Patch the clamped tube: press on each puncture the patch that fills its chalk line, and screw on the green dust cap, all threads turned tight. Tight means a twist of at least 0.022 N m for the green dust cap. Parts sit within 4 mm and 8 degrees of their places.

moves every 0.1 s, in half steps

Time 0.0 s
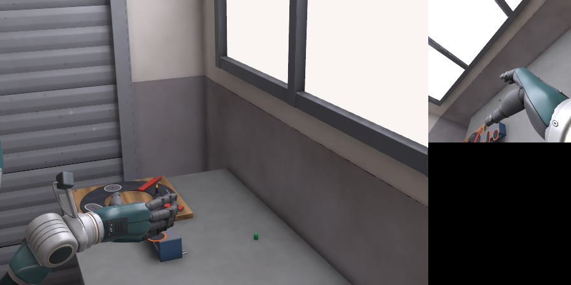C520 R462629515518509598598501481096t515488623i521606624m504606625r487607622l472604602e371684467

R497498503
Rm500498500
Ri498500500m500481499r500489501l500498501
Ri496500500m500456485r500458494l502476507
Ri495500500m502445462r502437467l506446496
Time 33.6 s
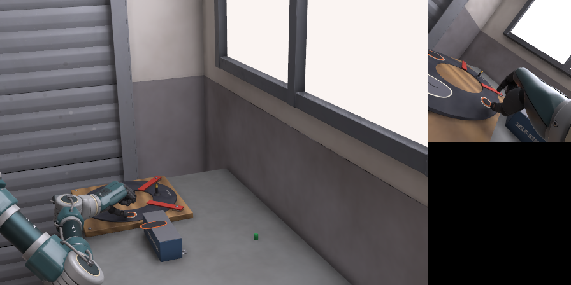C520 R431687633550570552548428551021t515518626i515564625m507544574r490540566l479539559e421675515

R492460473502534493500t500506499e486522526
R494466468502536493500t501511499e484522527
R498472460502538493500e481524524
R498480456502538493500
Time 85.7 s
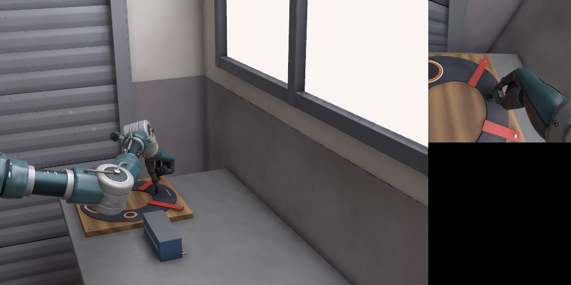C520 R449688673500600500547500588000t509538625i524554626m507544572r490541565l479539558e433647569

Rt510509496i496489495
Rt510511496i496489495
Ri497488495
hold
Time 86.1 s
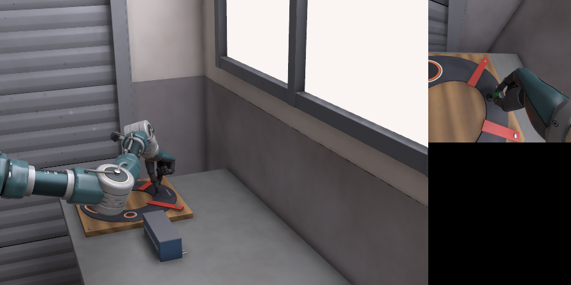C520 R449688673500600500547500588000t514535624i517556626m507544572r490541565l479539558e433647569

Rt506513496
Rt502498500i500501500
Rt502495500i499504500
Rt501495500i499504500
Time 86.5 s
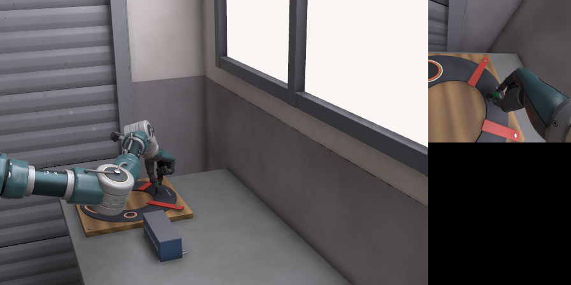C520 R449688673500600500547500588003t516533625i516558626m507544572r490541565l479539558e433647569

Rt497497500i503502500
Rt492500500i508500500
Rt489504500i510497500
Rt491505500i509495500
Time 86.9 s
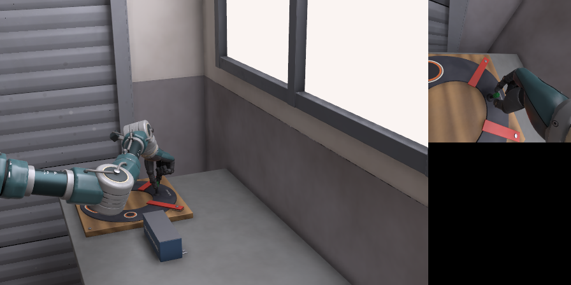C520 R449688673500600500547500588006t511530625i521560626m507544572r490541565l479539558e433647569

Rt498507499i503493499
Rt505510498i497490497
Rt509512498i494488496
Rt510507499i495491497
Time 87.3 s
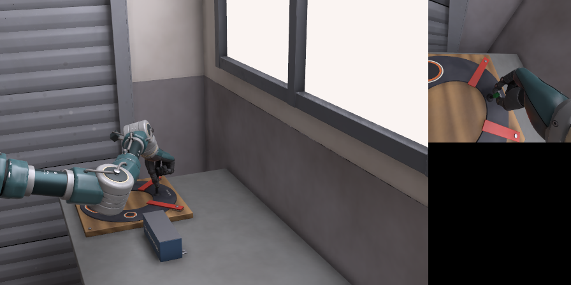C520 R449688673500600500547500588000t508538624i525553625m507544572r490541565l479539558e433647569

hold
Rt509508498i496491496
Rt509509497
Ri496489495
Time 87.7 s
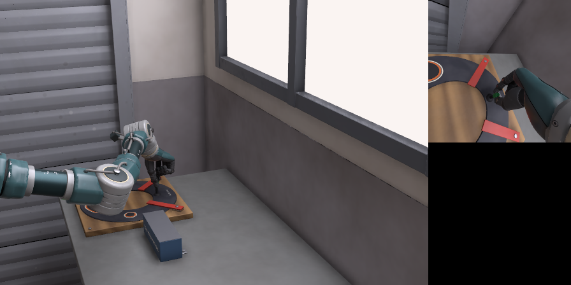C520 R449688673500600500547500588000t511536625i522555626m507544572r490541565l479539558e433647569

Rt508511496
Ri498488495
Rt507513495i499488495
hold
